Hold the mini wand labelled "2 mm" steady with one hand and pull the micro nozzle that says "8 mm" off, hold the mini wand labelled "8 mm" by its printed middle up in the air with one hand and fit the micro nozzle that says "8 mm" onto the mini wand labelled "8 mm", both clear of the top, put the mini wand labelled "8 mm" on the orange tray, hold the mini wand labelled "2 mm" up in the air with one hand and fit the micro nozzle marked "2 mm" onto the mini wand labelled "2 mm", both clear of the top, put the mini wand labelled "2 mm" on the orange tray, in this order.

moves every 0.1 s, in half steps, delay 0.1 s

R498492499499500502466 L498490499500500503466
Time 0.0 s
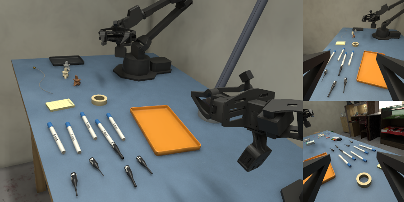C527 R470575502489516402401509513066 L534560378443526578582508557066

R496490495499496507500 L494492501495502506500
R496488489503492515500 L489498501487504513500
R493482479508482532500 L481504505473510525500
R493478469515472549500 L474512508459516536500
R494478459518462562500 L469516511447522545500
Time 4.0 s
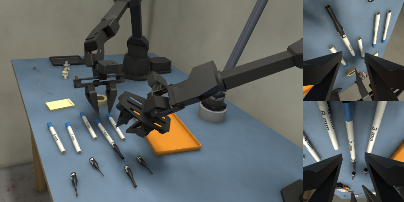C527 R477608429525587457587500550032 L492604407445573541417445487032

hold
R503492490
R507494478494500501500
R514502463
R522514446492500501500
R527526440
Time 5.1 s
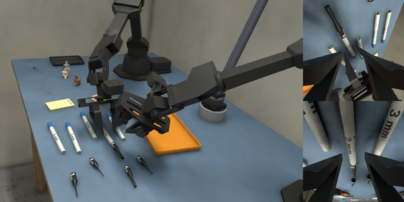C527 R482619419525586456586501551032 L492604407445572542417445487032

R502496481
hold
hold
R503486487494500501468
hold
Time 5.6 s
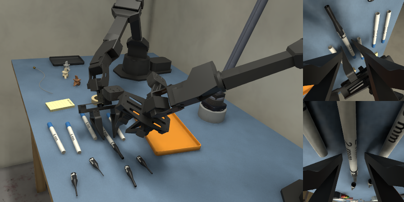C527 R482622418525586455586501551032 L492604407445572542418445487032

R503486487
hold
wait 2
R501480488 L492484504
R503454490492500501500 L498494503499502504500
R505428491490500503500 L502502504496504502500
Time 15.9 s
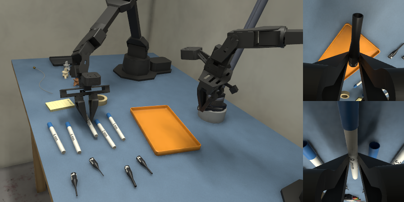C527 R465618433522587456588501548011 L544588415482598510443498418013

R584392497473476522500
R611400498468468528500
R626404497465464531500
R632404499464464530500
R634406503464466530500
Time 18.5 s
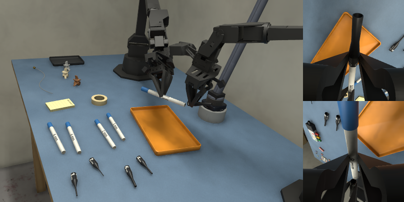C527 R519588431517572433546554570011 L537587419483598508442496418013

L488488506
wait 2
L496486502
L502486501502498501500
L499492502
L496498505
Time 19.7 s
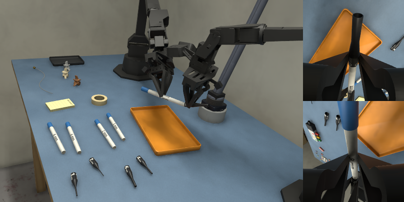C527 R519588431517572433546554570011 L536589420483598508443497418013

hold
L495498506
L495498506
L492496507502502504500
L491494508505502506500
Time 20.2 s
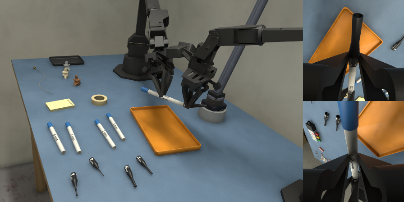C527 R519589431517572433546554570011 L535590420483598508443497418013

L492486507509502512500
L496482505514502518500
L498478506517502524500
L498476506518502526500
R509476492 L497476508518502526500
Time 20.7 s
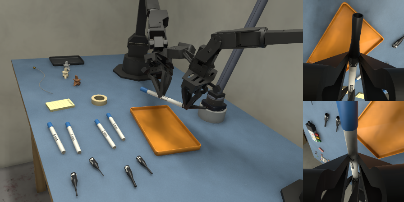C527 R519589431517573433546554571011 L535591421477597512442497418013

R511476493 L495476509518502526500
R513476493 L494476511518502526500
L493476512518502526500
R516474492492498497500 L493476512517502524500
R518474494 L493476512514502521500
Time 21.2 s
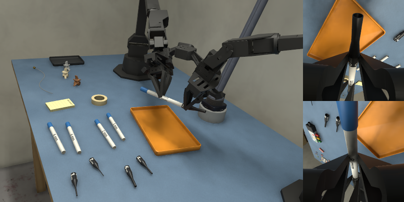C527 R518589431517573433546554570011 L534591421464591520443496418013

L496474512
L497474510509502512500
L497474510
hold
L497476508
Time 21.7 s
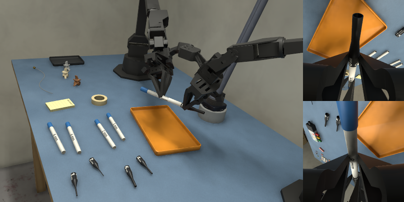C527 R519589430517572433546554570011 L534591422459588524443496418013

R518476494 L490480510
R522474494494498495500 L483482512507500508500
R532472495492498494500 L476480514508500509500
R548470497492494494500 L472476519509502512500
R567468499492492491500 L473474522509502512500
R586466501491488488500 L473470525510502513500
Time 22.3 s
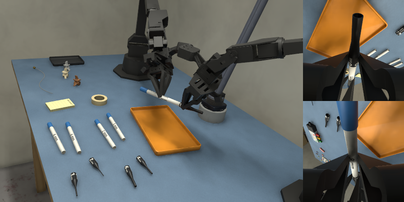C527 R518589430517572433547554570011 L532591422458587525443496418013

R599464503490486487500 L473468525
R605464505 L477468523510500513500
R608464505490486487500 L477468523
R603466504491486488500 L480468522509500512500
R576470501492490494500 L487476520507500508500
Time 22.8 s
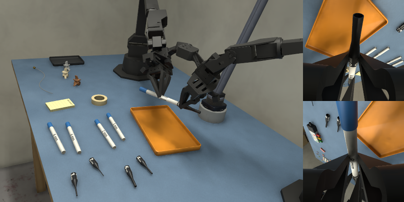C527 R518589430517572433548554569011 L531590422456586526443496418013

R541474496493494499500 L493484515503500502500
R512478494495498504500 L499490512503500500500
R493482492495500504500 L504492508501500498500
R488482493495500504500 L504492508501500498500
hold
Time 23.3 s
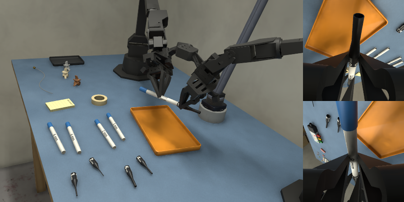C527 R518589430516572433547554569011 L531591422457586526443496418013

R496480492494500501500 L499488507502502501500
R506478492494498498500 L495486509503502502500
R509478492
hold
hold
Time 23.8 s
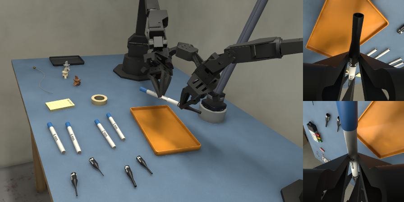C527 R518589430517572433546555570011 L531591422458587526443497418013

L494486508502500504519
hold
hold
hold
hold
hold
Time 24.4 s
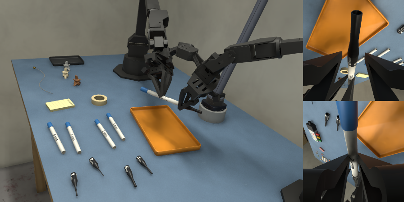C527 R519589430517572433546554570011 L531591422458587526443496418032

R503478492 L500480503
R502478491 L515470494
R501480493496502499500 L521452483
R499484494 L518430474504502505500
R502494501501504496500 L487436467500506503500
R505508509506506492500 L440466466498512499500
R511526521514512485500 L391492464496516495500
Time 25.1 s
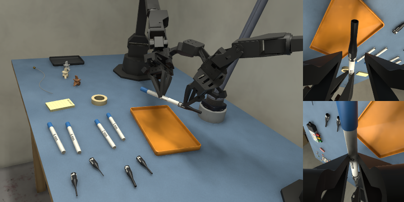C527 R518589430517572433547554570011 L534586419459587526441496419032

R517542531522518479500 L362520459496518492500
R522550537525522474500 L350530449499520494500
R524552541527524472500 L347534439502520497500
R524554544526526470500 L352540430504520501500
R523554546526526470500 L358546422506520502500
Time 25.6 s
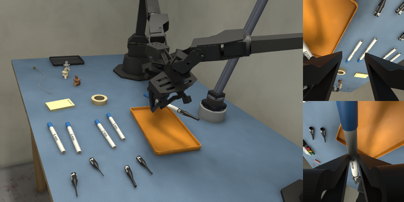C527 R521597436519579441562536569011 L510590410467590528429496430032

R523554546529526469500 L368550415506522505500
R523554546528526471500 L378552410509520507500
R522556540524524473500 L397546415508518509500
R518558529517520478500 L421534429508512509500
R512556517509514485500 L447516454507508508500
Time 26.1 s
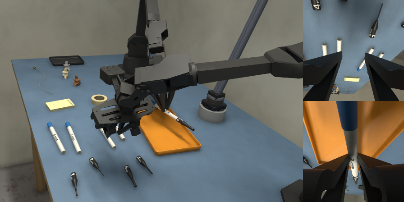C527 R525611446527585454580507560011 L483605391471589536418497444032

R506548505505508491500
R503538500 L482488496
R501524496
R498512496
hold
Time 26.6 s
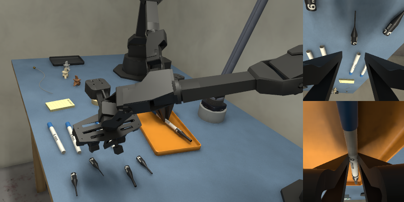C527 R527620448529585457582501557011 L479608387471588539416497445032

R498498496
hold
hold
R500494497
R501492496497500500511
hold
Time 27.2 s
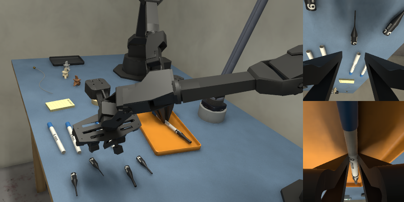C527 R527621447529585456583500556011 L479608387471588539416497445032

hold
hold
R501488496
R497472498496500499500
R496452499
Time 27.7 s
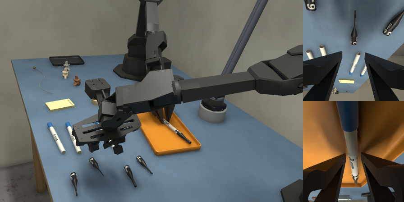C527 R526621447529585456583501556022 L479608387471588539416497445032

R488424499492500497500
R479402491491502498510
R454412477493502499500
R428432459496502502500
R398448433496504502500
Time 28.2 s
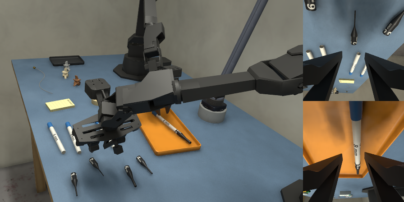C527 R523612448529585457583500556032 L479608387471588539416497445032

R374456415494506501500
R361470405497508500500
R355474403497506500500
R360474406499506502500
R372476413498504503500
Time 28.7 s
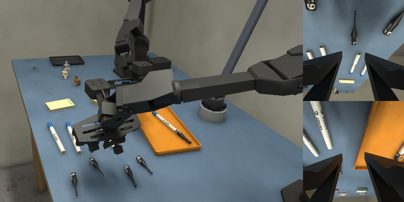C527 R497607432527586456585501553032 L479608387471588539416497445032

R396478429498504503500
R425480444
R455482463
R480482477
hold
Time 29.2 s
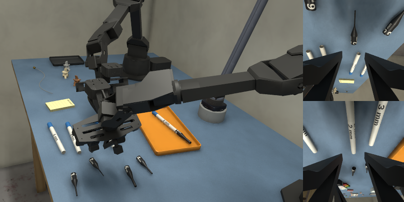C527 R479607421525586456586501551032 L479608387471588539416497445032

hold
R503494490 L492492507
R506508489497500500500 L493506509
R512524484 L491526515500500503500
R516538479496500499500 L488542521500498503500
R517542472 L488550526
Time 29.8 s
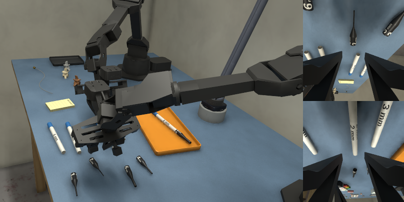C527 R480610420525587457586501551032 L478611387471588539416496445032

R513538470493500499500 L485548526
R509530472 L483536522502500504500
R504516472 L481524515501500506500
R503506477 L480508510
R502498481 L481496508
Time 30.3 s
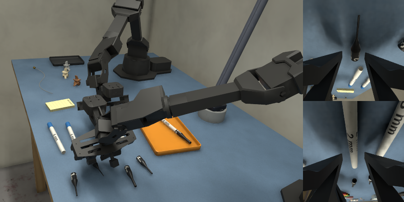C527 R482620417525586456586501551032 L477621391471588538417497445032

R502490484 L484488508502500507500
hold
hold
hold
R503482487494500501469 L488484506501500506468
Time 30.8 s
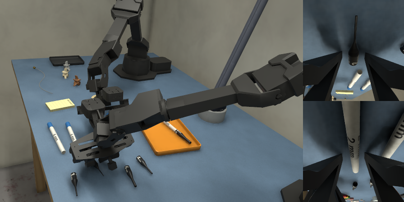C527 R482622416525586456586501551032 L476623391471587539417496445032

hold
hold
R501482488
hold
hold
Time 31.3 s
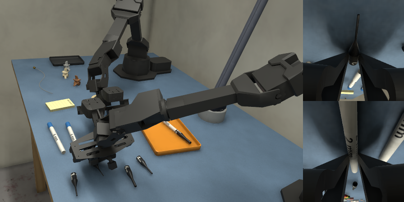C527 R482622416525586456586501551011 L476623392471587539417496445013

R499470492 L486466502501500508500
R492446497492500501500 L486434499500500510500
R485424509 L490404503
R476402524491500505500 L497378508500498510500
R469390527485500513500 L518364522499496507500
R467394520476498524500 L552372541497492498500
R471404511468494538500 L590388557495488491500
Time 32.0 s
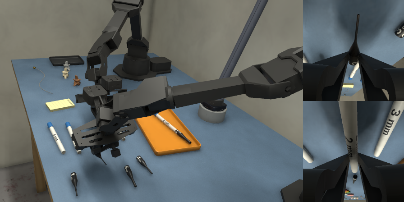C527 R479614420523586454586504551010 L478613392471588538418497443013

R479410501458490551500 L612398567493486487500
R490414497453486557500 L625402564490482487500
R502414494448482561500 L631406554490480487500
R514414495446476559500 L637414538487478487500
R525412497446472557500 L642422527486476492500
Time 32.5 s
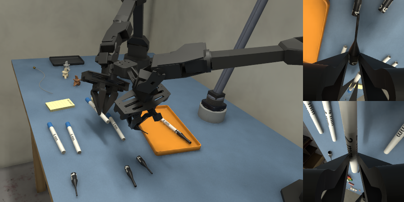C527 R476604422499576435573545552010 L502599404479594529427505431013

R539412502445468554500 L646430517485474493500
R553412506445466551500 L652434507484472495500
R571414512446460547500 L645442499484472498500
R586416519445456541500 L630452492484474501500
R595426521451456533500 L589464496488478503500
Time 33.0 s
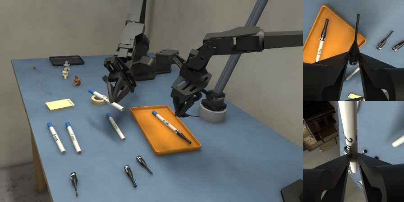C527 R485593423494550413538581544011 L531589407483598514444502417013

R602442516459462526500 L532478507492486504500
R600456499472474516500 L489486517
R593464478 L470490519
R583472465490494500500 L468492518
R576480458
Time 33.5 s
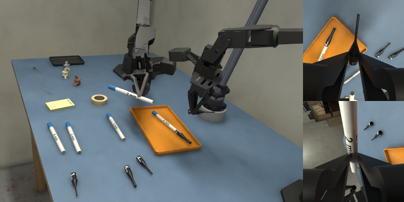C527 R504588424507532406516593533010 L536587408482598507451498413013

R564484461
R550484468
R534484476 L494488505500500503500
hold
hold
